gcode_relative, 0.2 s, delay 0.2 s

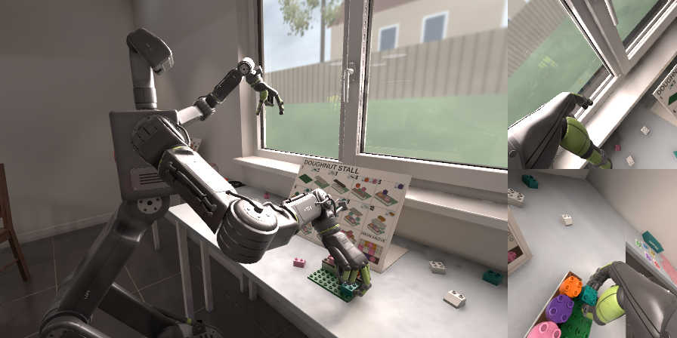R 458 -420 787, -1 0 -100, 29 -96 0, 31, tips 15 23 125, 23 69 126, 6 69 125, -10 43 56, -22 41 51. L 543 234 1216, 0 0 -100, -100 0 0, 96, tips 15 12 123, 24 -105 124, 6 -106 125, -10 -40 67, -21 -39 60. Base. Camera 31 -883 1234, 35 91 -22, 93 -36 -3

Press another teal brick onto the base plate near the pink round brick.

T1 G91 G1 X-11.9 Y26.8 Z14.0 A0.0 B-0.1 C6.2 S44.9
T1 M100 (thumb) 0.1 -4.7 0.0
T1 M100 (index) 0.1 5.1 0.1
T1 M100 (middle) 0.0 2.7 0.2
T1 M100 (ring) 0.0 -2.2 3.3
T1 M100 (little) -0.1 -0.2 3.2
